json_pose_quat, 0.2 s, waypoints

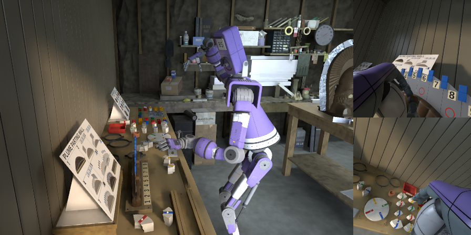R 338 -371 535, 1 0 -100, 100 0 1, 96, tips 15 -12 123, 21 106 124, 4 106 125, -13 107 122. L 515 263 158, 90 22 -38, -5 -82 -58, 5, tips 18 -32 107, 18 -59 108, 7 -44 63, -10 -43 56. Base. Camera 272 1591 737, 9 -96 -28, -100 -10 1
{"right": {"position": [0.338, -0.371, 0.535], "rotation": [0.000, 0.707, 0.707, 0.004], "gripper": 0.096, "thumb": [0.015, -0.012, 0.123], "index": [0.021, 0.106, 0.124], "middle": [0.004, 0.106, 0.125], "ring": [-0.013, 0.107, 0.122]}, "left": {"position": [0.515, 0.263, 0.158], "rotation": [0.245, -0.812, 0.180, -0.498], "gripper": 0.005, "thumb": [0.018, -0.032, 0.107], "index": [0.018, -0.059, 0.108], "middle": [0.007, -0.044, 0.063], "ring": [-0.010, -0.043, 0.056]}, "base": [0.000, 0.000, 0.000]}

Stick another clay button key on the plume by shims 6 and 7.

{"right": {"position": [0.338, -0.371, 0.534]}, "left": {"position": [0.526, 0.288, 0.160], "rotation": [0.239, -0.815, 0.104, -0.518], "gripper": 0.000, "thumb": [0.018, -0.036, 0.104], "index": [0.019, -0.053, 0.105]}}
